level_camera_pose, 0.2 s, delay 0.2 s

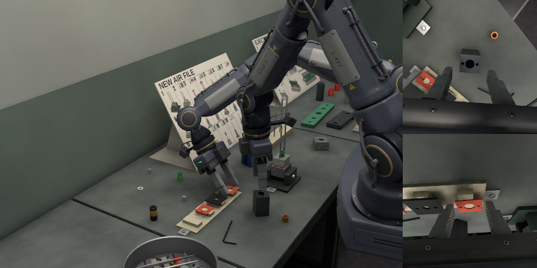R 67 694 1188, 49 82 -30, 51 0 86, 47. L 141 613 1094, 9 100 1, 12 0 -99, 53. Base. Camera 721, -1 41 91, 100 2 0
R517673547549582470551500586047 L535653524509600501512500401053 B500500500

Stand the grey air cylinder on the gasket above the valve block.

R517673547550582470551500586034
